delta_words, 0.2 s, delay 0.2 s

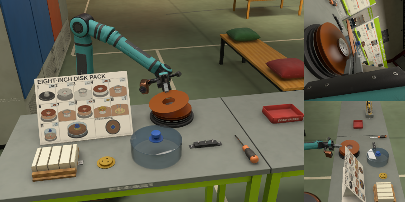R 54 712 1442, 4 6 -100, -17 -98 -7, 1. Base. Camera 814, -2 47 88, 100 3 0

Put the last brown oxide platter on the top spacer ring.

R right 8 down 27 away 14 tipnear 3 ccw 5 tipleft 10 close 1
